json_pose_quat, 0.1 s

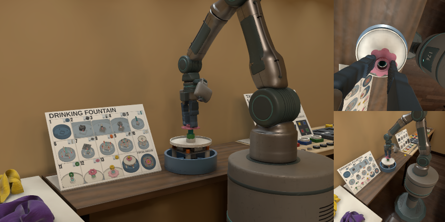R 431 -38 189, -10 3 -99, -97 21 10, 35. Base. Camera -619 1073 470, 73 -67 -14, -68 -74 -1
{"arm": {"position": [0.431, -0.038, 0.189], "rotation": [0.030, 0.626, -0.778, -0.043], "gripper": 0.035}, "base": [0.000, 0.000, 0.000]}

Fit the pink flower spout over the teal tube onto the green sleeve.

{"arm": {"position": [0.431, -0.038, 0.183], "gripper": 0.031}}
